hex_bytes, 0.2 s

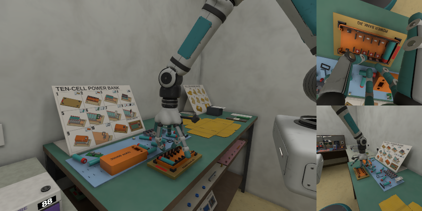R 44 245 560, 0 100 0, -98 0 -19, 30, tips 0 -22 147, 113 -37 129, 13 19 147, -14 20 147, -107 -35 134. Base. Camera 305, 1 16 99, 100 -3 0

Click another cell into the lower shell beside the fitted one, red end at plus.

6E27FD7FB803805C2BD188008008008008008008008008008087EF7F9800800800800800800
